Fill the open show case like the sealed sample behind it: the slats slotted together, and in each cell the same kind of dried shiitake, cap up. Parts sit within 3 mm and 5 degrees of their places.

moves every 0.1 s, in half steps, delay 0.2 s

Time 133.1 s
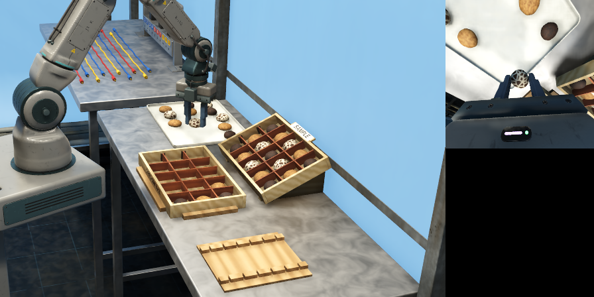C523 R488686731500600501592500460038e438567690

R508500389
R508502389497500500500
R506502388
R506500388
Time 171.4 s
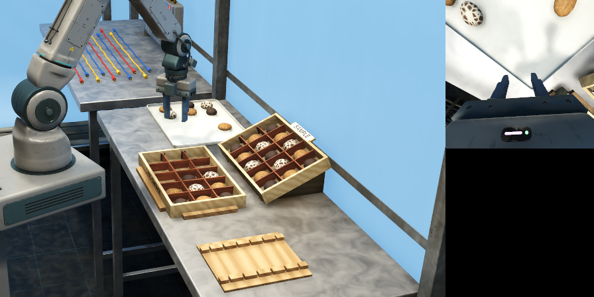C523 R472686746500600499592500461048e432566697

R479506605
R480510600
R483516582
R489518557
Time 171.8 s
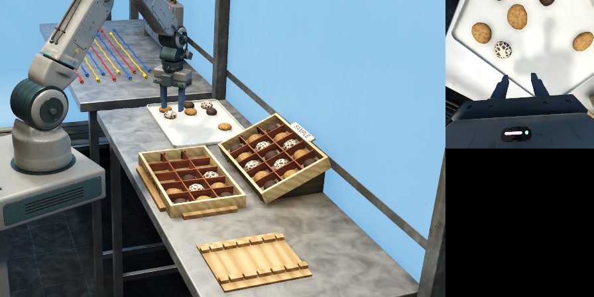C523 R468687768500600499592500461048e433573709

R496512529
hold
R500500500
R500500500501500501500
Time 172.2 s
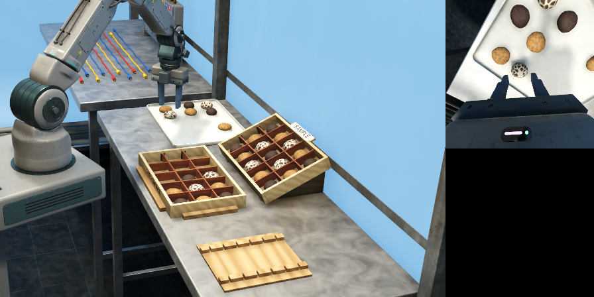C523 R465690781500600499592499461048e434579718

R500500500
hold
hold
hold
